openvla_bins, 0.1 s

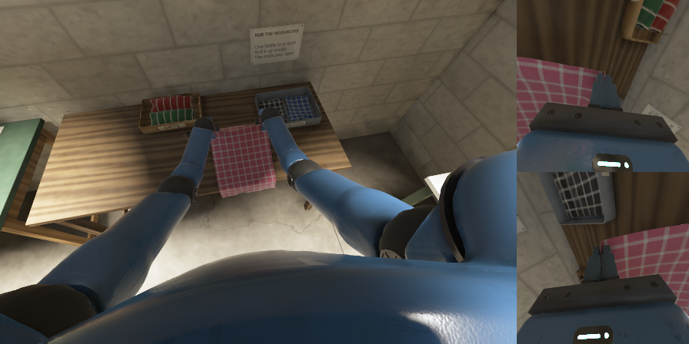R 21 -247 1003, -12 -15 98, 15 97 17, 6. L -230 -202 979, -12 -15 98, -15 -97 -17, 2. Base. Camera 932, 0 -48 -88

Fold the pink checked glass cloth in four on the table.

128 128 128 128 128 128 12 128 128 128 128 128 128 8 128 128 128
